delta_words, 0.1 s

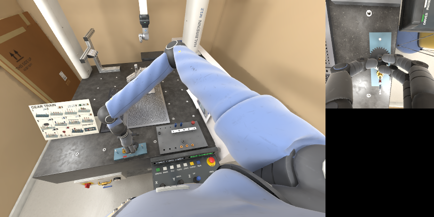R -210 779 336, 11 99 5, 15 3 -99, 6, tips 0 -17 159, 15 15 161, -15 8 158. Base. Camera 875, 0 75 66, 100 0 0

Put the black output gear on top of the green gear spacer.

R down 3 tipright 1 close 6t500504498i500495498m500500500 B500500500
